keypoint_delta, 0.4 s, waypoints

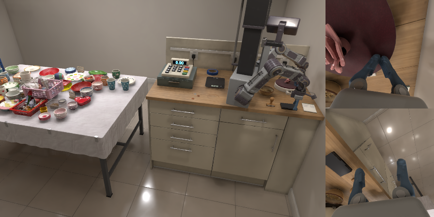R 886 813 1351, 0 100 0, -45 0 -89, 72. L 1141 884 1812, 0 100 -1, 73 0 -69, 0. Base. Camera 1084, 0 52 85, 100 0 0

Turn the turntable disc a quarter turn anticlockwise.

R499500500500500500500500500 L516504519507500504492500497 B500500500
